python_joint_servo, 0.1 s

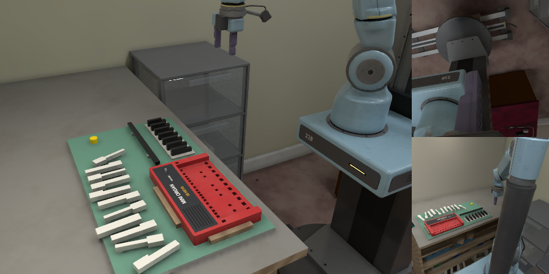R joints 48 8 16 122 -19 59 -46, 367 -202 242, 0 0 -100, 1 -100 0, 72. Torso joints 524. Base. Camera 855 626 514, -39 -78 -49, -90 44 0
arm.servo_j([0.830, 0.144, 0.275, 2.127, -0.330, 1.026, -0.805])
arm.gripper.move(0.072)
torso.move(0.524)
base.move(0.000, 0.000, 0.000)

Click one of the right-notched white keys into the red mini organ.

arm.servo_j([0.728, 0.177, 0.312, 2.139, -0.342, 0.976, -0.637])
